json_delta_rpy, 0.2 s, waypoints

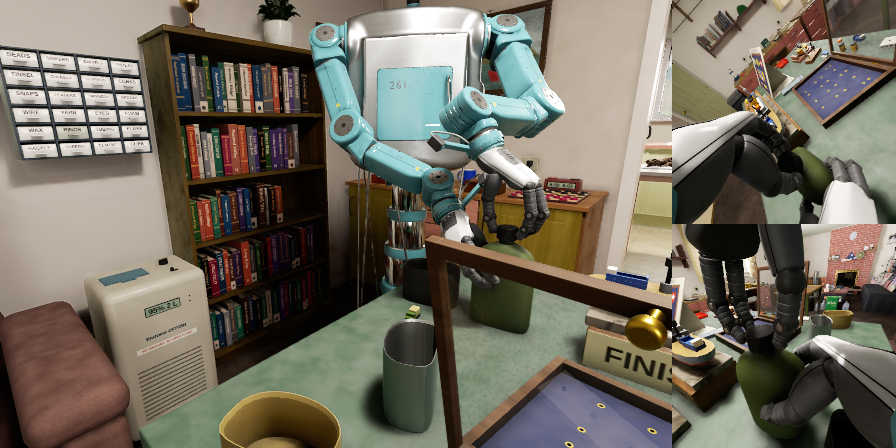R 538 105 95, 34 61 -71, 87 -49 0, 53, tips 15 12 124, 21 80 125, 4 80 125. L 546 118 179, 1 -1 -100, -68 -73 0, 32, tips 15 -23 124, 21 -70 125, 4 -70 125. Base. Camera 1166 -112 350, -96 -10 -25, -10 99 -3

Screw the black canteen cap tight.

{"right": {"position": {"x": -0.3, "y": -0.4, "z": 0.0}, "rotation": {"roll": 0.0, "pitch": 0.0, "yaw": 0.1}, "grip": 0.39, "thumb": {"thumb_x": 2.0, "thumb_y": 28.0, "thumb_z": -5.0}, "index": {"index_x": -0.3, "index_y": -18.0, "index_z": -3.1}, "middle": {"middle_x": 0.2, "middle_y": -9.9, "middle_z": -2.0}}, "left": {"position": {"x": -0.3, "y": 0.0, "z": -0.1}, "rotation": {"roll": 0.7, "pitch": 0.2, "yaw": 27.1}, "grip": 0.28, "thumb": {"thumb_x": -0.1, "thumb_y": -2.1, "thumb_z": 0.0}, "index": {"index_x": 0.1, "index_y": 2.1, "index_z": 0.1}, "middle": {"middle_x": 0.0, "middle_y": 6.4, "middle_z": 0.0}}, "base": {"forward": 0.2, "left": 0.3, "turn_left": 0.0}}
